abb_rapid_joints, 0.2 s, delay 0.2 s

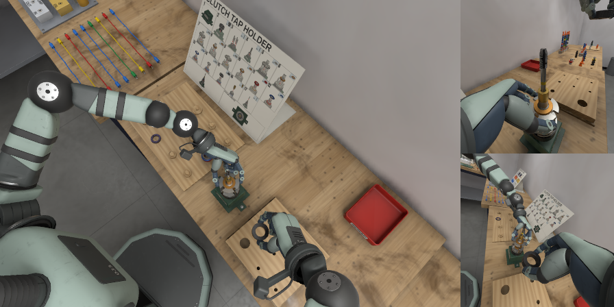R joints 170 66 38 107 54 -50 -55, 402 -253 270, -25 37 -90, 83 56 0, 17, tips 13 19 104, 13 60 106, 5 38 53, -8 37 47. L joints 116 17 51 92 -4 -24 -17, 474 -102 124, -49 -52 -70, -72 69 -1, 35, tips 12 -6 105, 12 -70 105, 6 -37 53, -9 -36 47. Torso joints 639. Base. Camera 325 -253 847, 28 26 -93, 63 -77 -3
T_ROB_R: MoveAbsJ [169.8,65.5,38.3,107.3,54.4,-50.0,-55.1], vmax, fine, tool0;
T_ROB_R: g_MoveTo 16.7;
T_ROB_R: Set_thumb [12.9,19.4,104.4];
T_ROB_R: Set_index [13.1,59.6,105.5];
T_ROB_R: Set_middle [5.2,37.9,52.8];
T_ROB_R: Set_ring [-8.3,36.6,46.5];
T_ROB_L: MoveAbsJ [116.3,17.5,51.1,92.2,-3.8,-24.5,-17.4], vmax, fine, tool0;
T_ROB_L: g_MoveTo 35.5;
T_ROB_L: Set_thumb [12.5,-5.9,104.6];
T_ROB_L: Set_index [12.2,-70.5,105.2];
T_ROB_L: Set_middle [5.7,-37.4,53.2];
T_ROB_L: Set_ring [-9.1,-35.8,47.2];
Set_torso [638.7];
Set_base [0.0,0.0,0.0];

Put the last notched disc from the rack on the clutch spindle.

T_ROB_R: g_MoveTo 2.2;
T_ROB_R: Set_thumb [15.1,39.4,98.4];
T_ROB_R: Set_index [16.0,39.2,99.1];
T_ROB_R: Set_middle [5.2,38.0,52.7];
T_ROB_L: MoveAbsJ [113.7,17.0,49.8,92.2,-5.1,-22.7,-19.4], vmax, fine, tool0;
T_ROB_L: g_MoveTo 20.4;
T_ROB_L: Set_thumb [13.6,-22.9,103.5];
T_ROB_L: Set_index [13.8,-53.8,103.3];
T_ROB_L: Set_middle [5.7,-37.0,53.5];
T_ROB_L: Set_ring [-8.6,-35.4,47.2];
Set_base [-0.1,0.2,0.0];
